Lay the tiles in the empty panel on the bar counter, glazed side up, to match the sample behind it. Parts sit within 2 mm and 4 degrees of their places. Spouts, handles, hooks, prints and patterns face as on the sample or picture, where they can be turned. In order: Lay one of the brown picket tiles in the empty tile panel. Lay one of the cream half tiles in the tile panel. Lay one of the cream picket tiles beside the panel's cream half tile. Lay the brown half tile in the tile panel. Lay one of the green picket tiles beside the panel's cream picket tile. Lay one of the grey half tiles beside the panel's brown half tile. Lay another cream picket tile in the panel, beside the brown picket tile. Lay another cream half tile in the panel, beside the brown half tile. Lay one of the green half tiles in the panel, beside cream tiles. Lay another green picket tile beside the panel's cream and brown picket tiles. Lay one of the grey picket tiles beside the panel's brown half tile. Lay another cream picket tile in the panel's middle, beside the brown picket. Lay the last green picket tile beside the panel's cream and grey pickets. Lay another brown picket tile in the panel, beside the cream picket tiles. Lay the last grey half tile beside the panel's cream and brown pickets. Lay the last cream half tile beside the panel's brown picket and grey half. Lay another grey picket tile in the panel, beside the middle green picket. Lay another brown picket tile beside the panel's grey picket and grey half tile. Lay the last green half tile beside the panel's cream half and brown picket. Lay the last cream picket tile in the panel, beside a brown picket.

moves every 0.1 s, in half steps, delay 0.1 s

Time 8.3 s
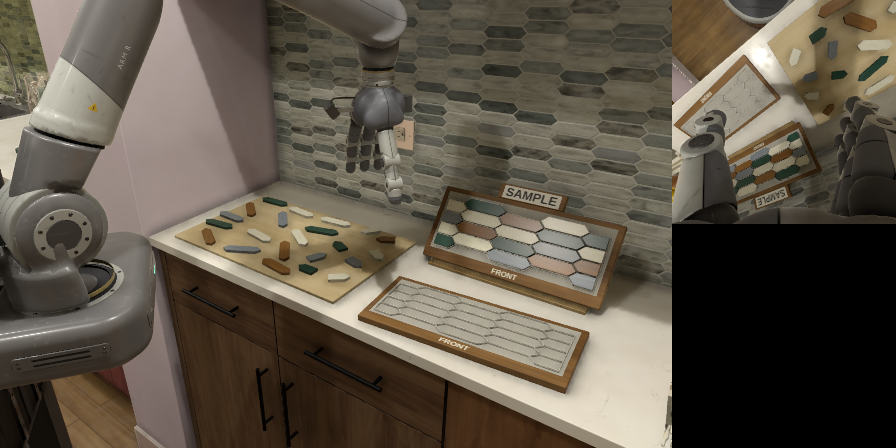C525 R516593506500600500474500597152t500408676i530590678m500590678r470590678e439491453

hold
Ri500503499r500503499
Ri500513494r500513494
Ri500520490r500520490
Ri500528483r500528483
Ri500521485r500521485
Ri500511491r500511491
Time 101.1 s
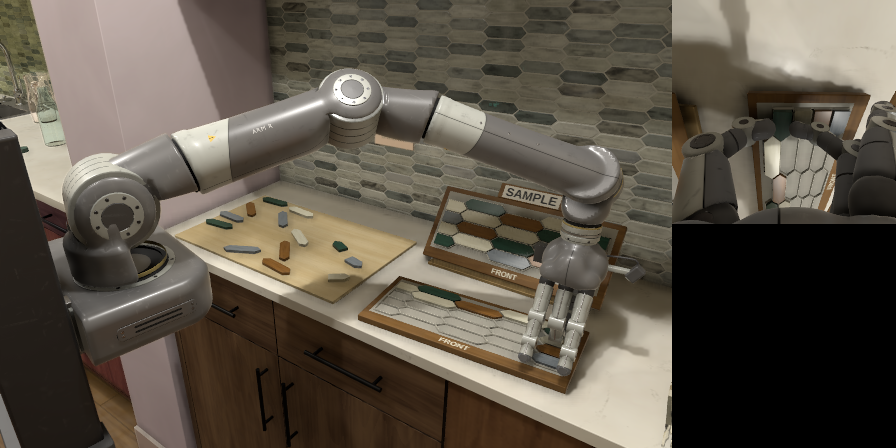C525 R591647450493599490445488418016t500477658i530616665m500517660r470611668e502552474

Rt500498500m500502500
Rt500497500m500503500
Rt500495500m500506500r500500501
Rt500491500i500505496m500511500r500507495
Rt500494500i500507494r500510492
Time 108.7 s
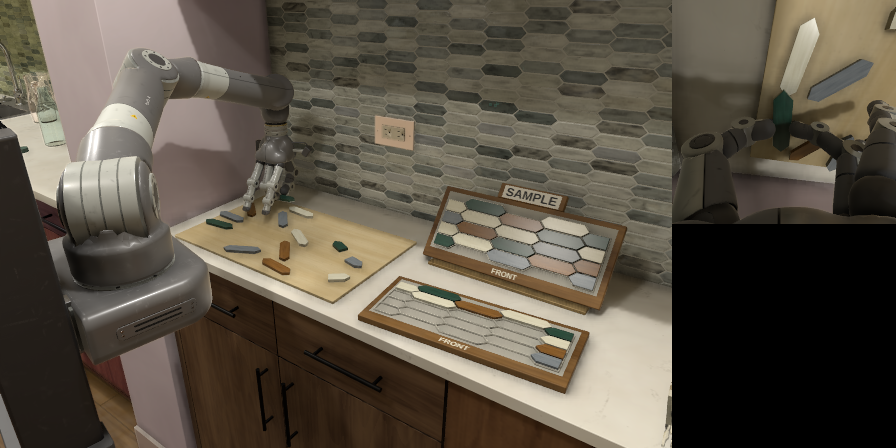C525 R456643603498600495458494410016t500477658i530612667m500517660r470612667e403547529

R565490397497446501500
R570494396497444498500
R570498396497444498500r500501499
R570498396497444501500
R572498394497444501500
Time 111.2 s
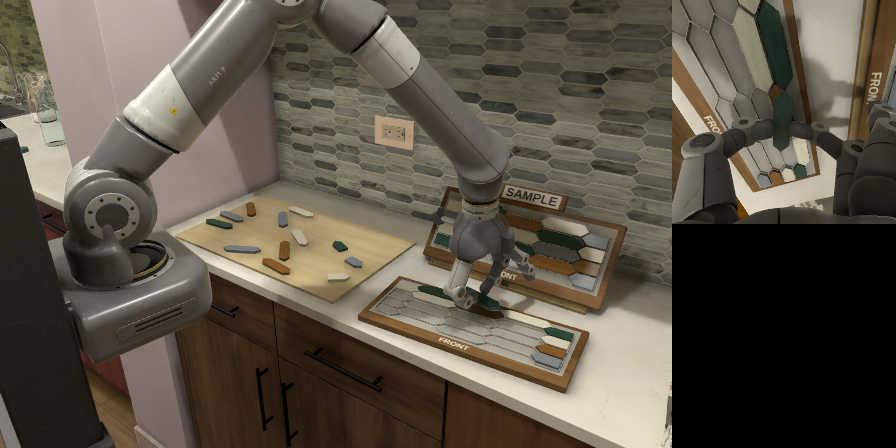C525 R563641468508599507574489567016t500477658i530611667m500517660r470610668e482507458

R555508455501470498500
R535514470501488498500
R519514486
R508508496
R500504500
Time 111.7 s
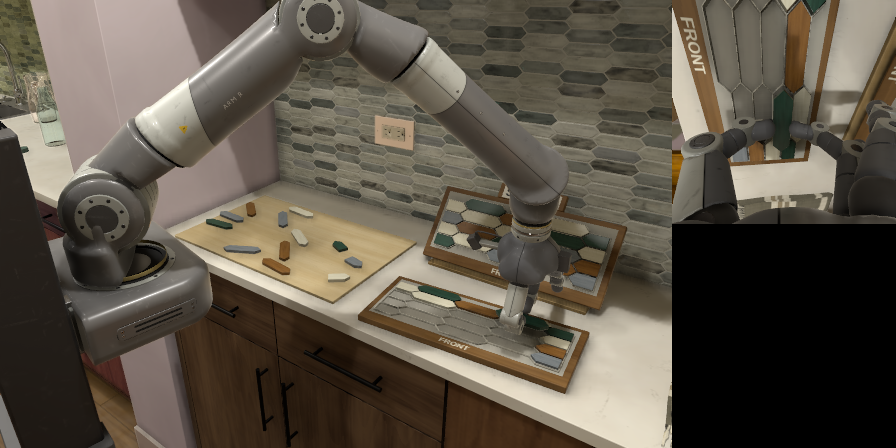C525 R576643457506599510556488582016t500477658i530611667m500517660r470610668e492516448

hold
hold
R496508502
R495516504
R498516503
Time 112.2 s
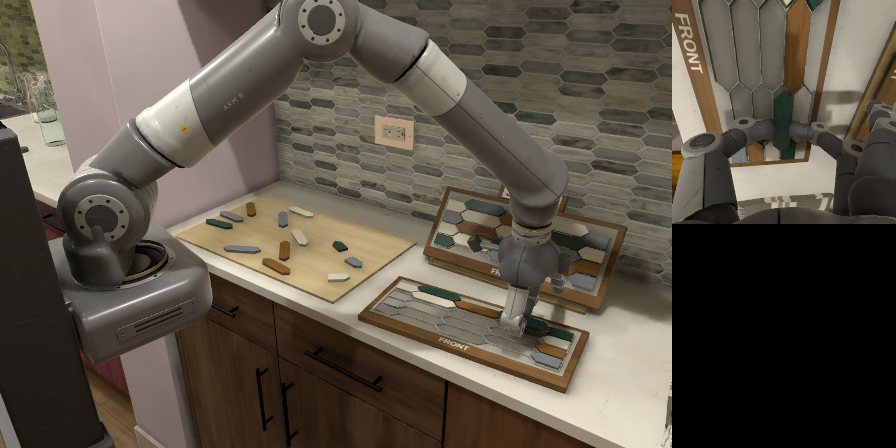C525 R576645457507599510556488582016t500477658i530611667m500517660r470610668e493516448

R500510500
R500506500
R500504500
hold
hold
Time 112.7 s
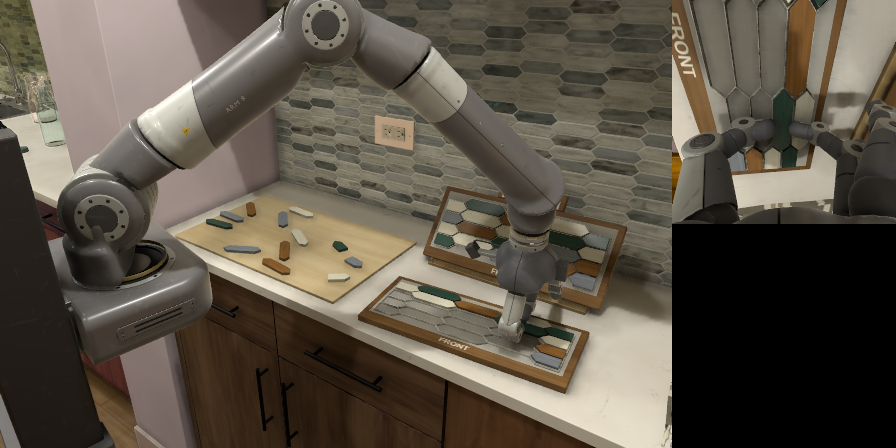C525 R576648457507599510556488582016t500477658i530611667m500517660r470610668e494518448

hold
Rt500501500m500498499
Rt500499500m500499500
Rt500498500m500502500
Rt500497500m500503500
Rt500496500m500505500
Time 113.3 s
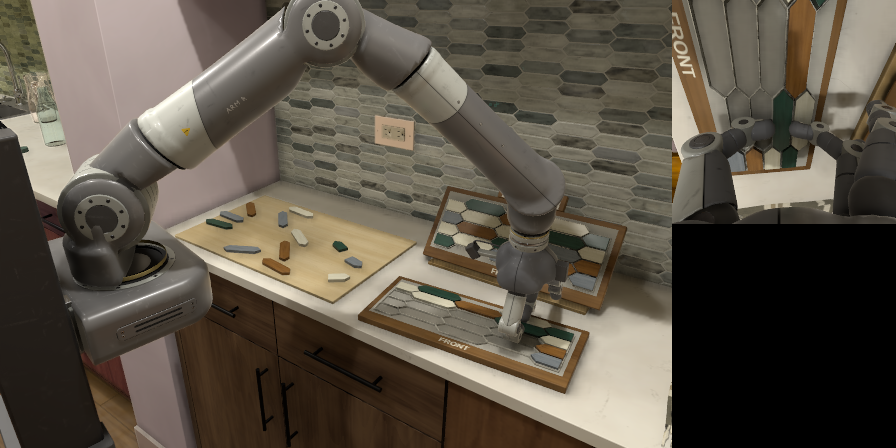C525 R576648457507599510556488582017t500476658i530611667m500517660r470610668e494518448

Rt500492500i500506495m500511500r500507495
Rt500494500i500510493r500510493
Ri500511492r500510493
Ri500507494r500508494
Ri500503497r500505496
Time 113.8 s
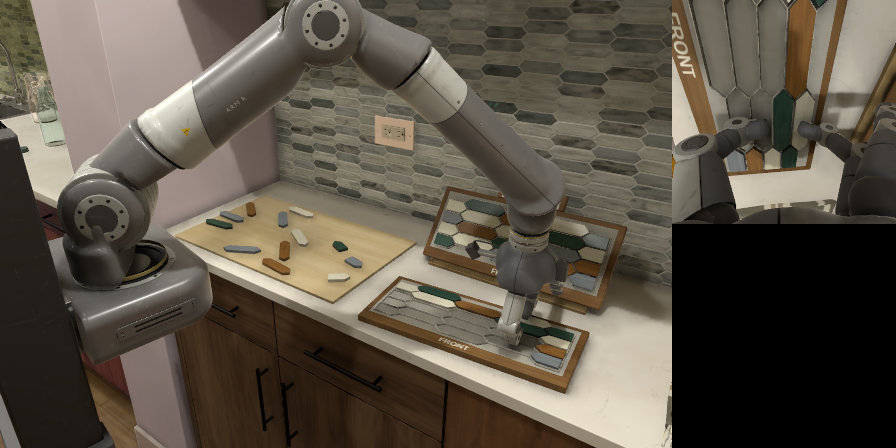C525 R576648457507599510556488582034t500470658i530619662m500527660r470618662e494518448

Ri500502498
Ri500505496r500501499
R500498500
R500496500i500503497
R496492502
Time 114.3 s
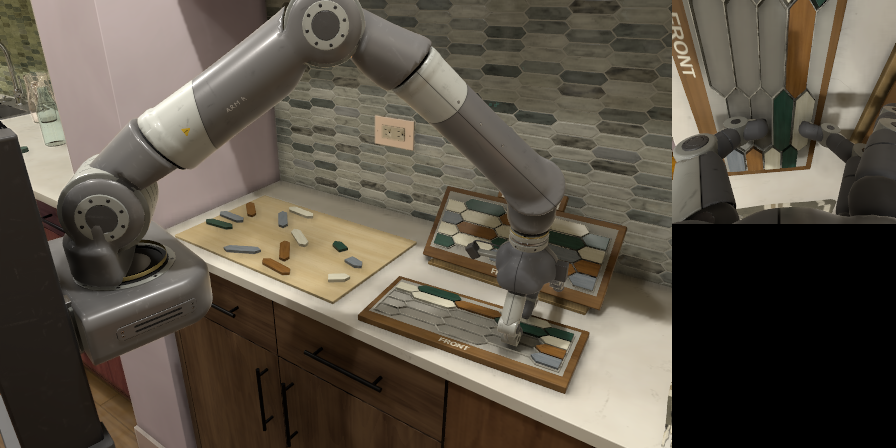C525 R576648457507599510556488582037t500468658i530624658m500529660r470624658e494518448

R492484504500498500500
R477478513
R454476529499496502500
R431478545499494502500
R412482556499492502500
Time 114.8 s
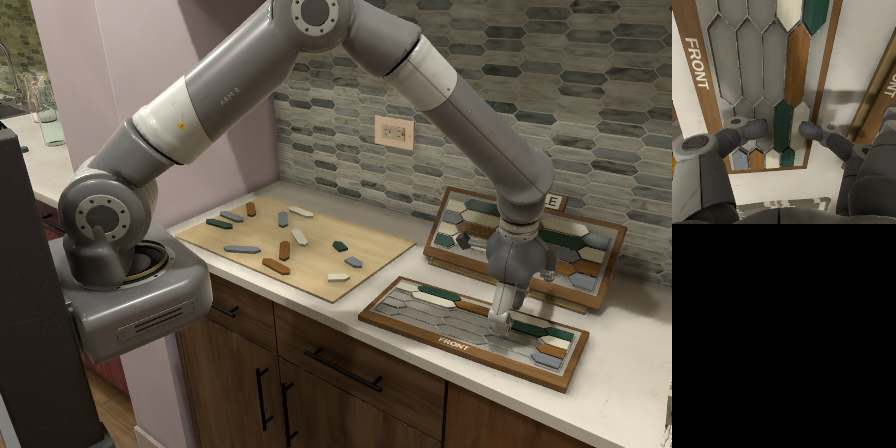C525 R570643460506599510554488583037t500468658i530625657m500529660r470624657e489512450

R398490562497490501500
R394496564497490501500
R393500565499492502500
R393500565499492502500
R395500567498492503500e446472534
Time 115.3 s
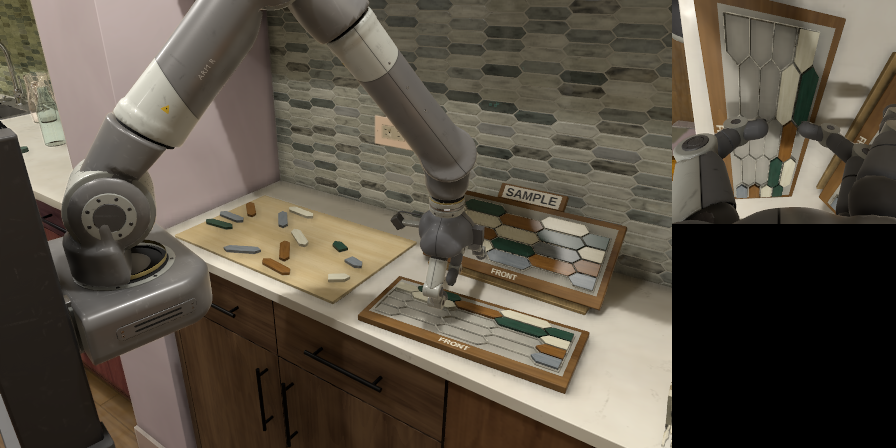C525 R543641477506599509547489588037t500468658i530625657m500529660r470624657e474499457

R394500568498490503500e446474534
R392500567499490502500e447476529
R393500565499490502500
R393500565499490502500
R393500565499492502500
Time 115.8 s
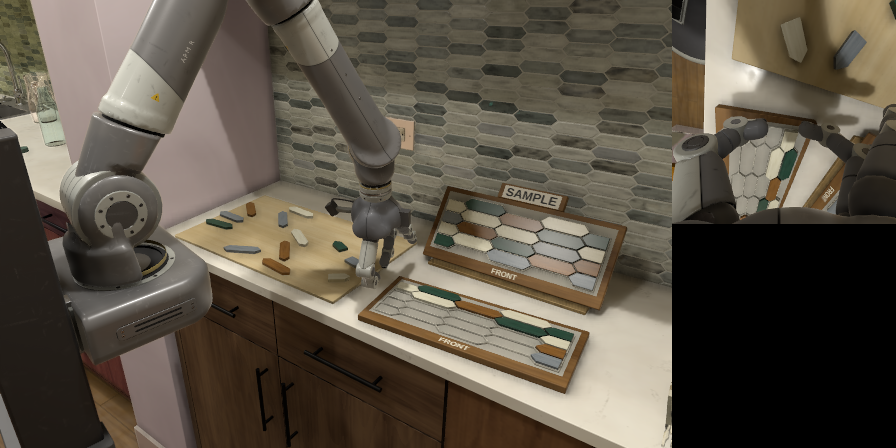C525 R513641496504600508539491592037t500468658i530625657m500529660r470624657e458491465

R393500565499492502500
R395500567499490502500
R394500568498490503500
R392500567498490503500
R393498565499490502500
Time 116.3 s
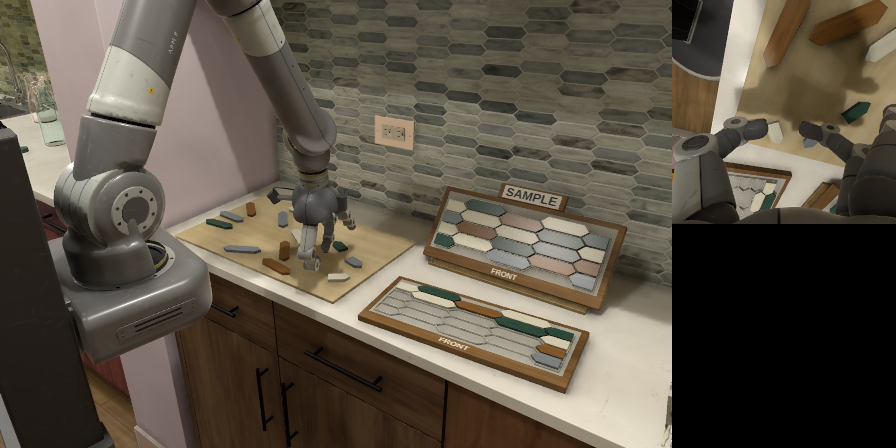C525 R483641515503600507531493595037t500468658i530625657m500529660r470624657e443488473

R393498565499492502500
R393500565499492502500
R393502565499490502500
R402506559500490500500
R418516551502492501500
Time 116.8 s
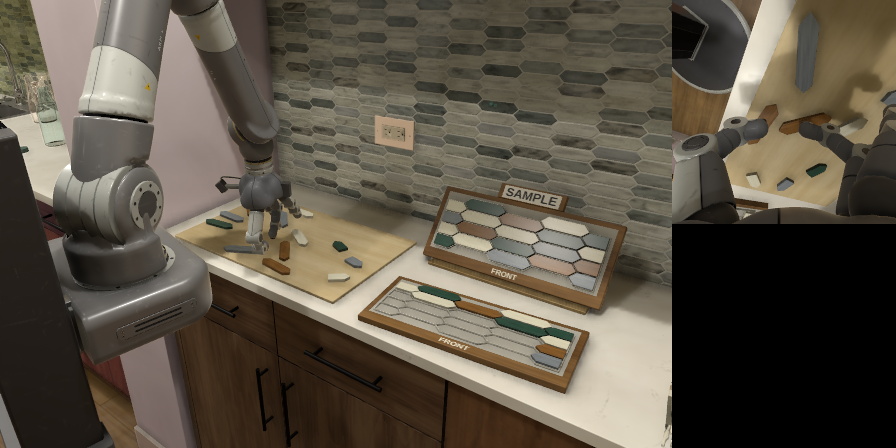C525 R453641533502600505523495597037t500468658i530625657m500529660r470624657e429488481

R440522539
R463520526501498503500
R479514513
R493508503
R500504500
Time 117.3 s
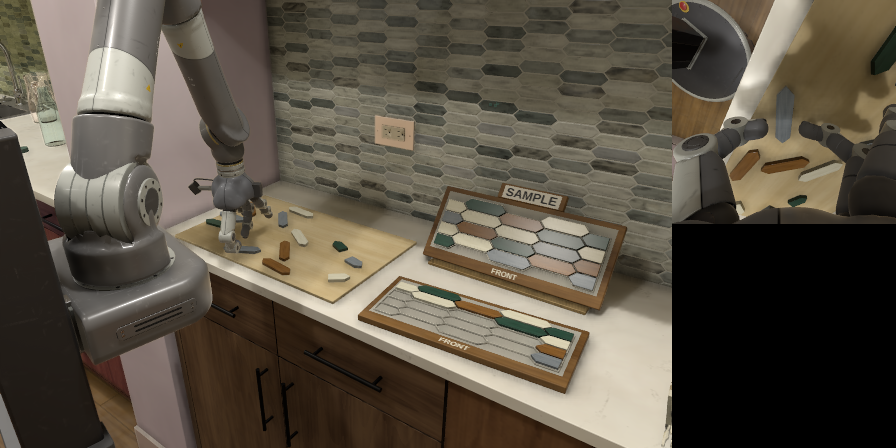C525 R437646543501600505519495598037t500468658i530625657m500529660r470624657e424492489

R501502498500500500500
R500500500
hold
hold
R503508502t500505500m500495500
